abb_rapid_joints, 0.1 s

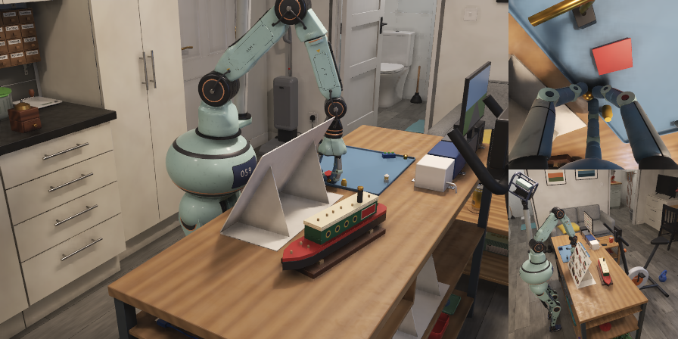R joints -16 34 123 -12 20 0, 379 100 23, -1 -5 -100, 89 45 -3, 13, tips 0 -18 146, 5 3 145, -16 9 146. Torso joints 315. Base. Camera 1090 -1441 719, -52 77 -37, 84 55 -2
MoveAbsJ [-16.0,34.4,123.2,-11.9,19.5,0.2], vmax, fine, tool0;
g_MoveTo 12.5;
Set_thumb [0.0,-18.3,146.3];
Set_index [5.3,3.3,145.4];
Set_middle [-15.7,9.4,145.9];
Set_torso [315.1];
Set_base [0.0,0.0,0.0];

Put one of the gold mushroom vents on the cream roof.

g_MoveTo 0.0;
Set_thumb [0.0,-15.3,145.3];
Set_index [2.9,2.0,143.9];
Set_middle [-12.6,7.1,144.5];
